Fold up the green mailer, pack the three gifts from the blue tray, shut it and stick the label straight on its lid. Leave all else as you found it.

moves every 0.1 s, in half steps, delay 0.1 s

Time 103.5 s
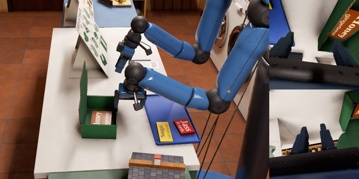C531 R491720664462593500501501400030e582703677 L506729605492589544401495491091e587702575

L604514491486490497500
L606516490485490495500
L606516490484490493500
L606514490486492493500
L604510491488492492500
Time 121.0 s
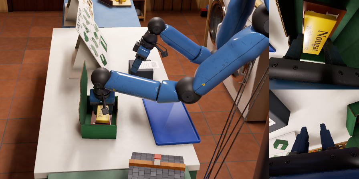C531 R509720666463593507483501402030e601703663 L478741609500591541400500500049e556686567

L500514500
hold
hold
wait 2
R500500500500500500510 L500500500500500500510
L500500500500500500507
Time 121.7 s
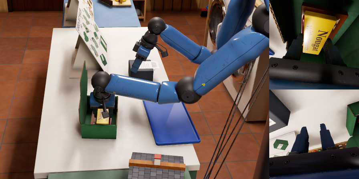C531 R509720666463593507483501402030e601703663 L478744609500591541400500500049e556686568

hold
hold
hold
hold
R497494499500498500500 L502494499
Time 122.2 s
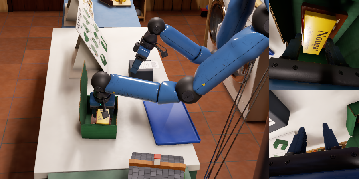C531 R509720666463593507483501402040e601703663 L478744609500591541400500500056e556686568

R479476495500484500500 L502464499
R456460492500468500500 L501434497
R440472489499454498500 L505420485501500504500
R435494489499442498500 L513424467505500507500
R439502488499436498500 L523446437510500509500
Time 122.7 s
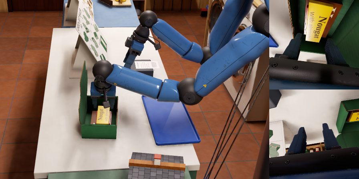C531 R498714664464593496511501401040e591701664 L479729606498591541400498499056e557687567

R444502488500436500500 L527468412511500513500
R445502487500438500500 L522480399513502512500
R448502488500438500500 L512486394513502510500
R449502490500436500500 L497490394510502504500
R450504492499438498500 L481494398508502499500
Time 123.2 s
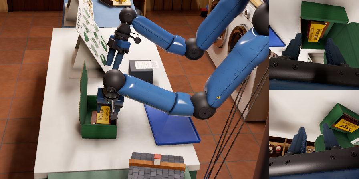C531 R483715661474593476567500426040e573693667 L484721581489585551401487499056e567694555

R448504493501438497500 L461498406509502494500
R448502493502438499500 L446508418509500490500
R448502493500442500500 L438518441506500489500
R448502493500446500500 L437526465504500490500
R450502494503454501500 L444526483504500490500
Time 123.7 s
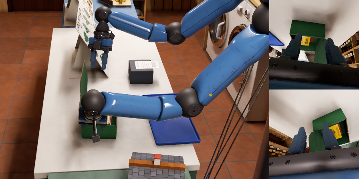C531 R468717659493594466597498475040e553677670 L470723559496581558400495500056e553684543

R456502492503462501500 L452522498503500490500
R468500474501476502500 L462512517502498493500
R482498454500490500500 L473500534
R493498445 L485490545497500499500
R498494447 L496482549
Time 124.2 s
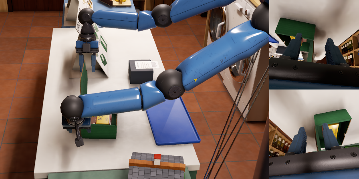C531 R459717651502594466600498501040e537656668 L459727563501580560400502499056e536665541

R502496450501500502500 L498480550500500500500
R501498454 L500482549
R501498470 L502490532
R500498489 L502498510
hold
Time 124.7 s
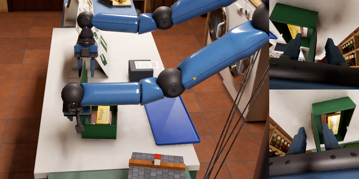C531 R459716640502594466600499500040e538656661 L459723574502580560400502500056e537668547

hold
L500498500
hold
hold
L498498501
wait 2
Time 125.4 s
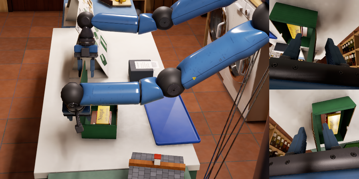C531 R459716640502594466600499500040e538656661 L459723574502580560400502500056e537667547

hold
R500498500500500500496 L502500499500500500496
hold
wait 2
L500498500500500500496
R502500499500500500496
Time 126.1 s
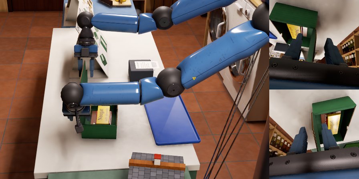C531 R458716640502594466600498500036e537656661 L459723574502580560400502500052e537667547

L500498500500500500496
R500500500500500500496
L500500500500500500496
R500498500500500500496
L502500499500500500496
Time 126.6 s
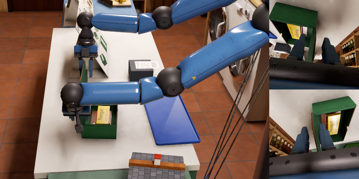C531 R458716640502594466600498500028e537656661 L459723574502580560400502500040e537667547

R500498500500500500496
L502498499500500500496
R502500499500500500496 L500498500
L501500502500500500496
R500500500500500500496
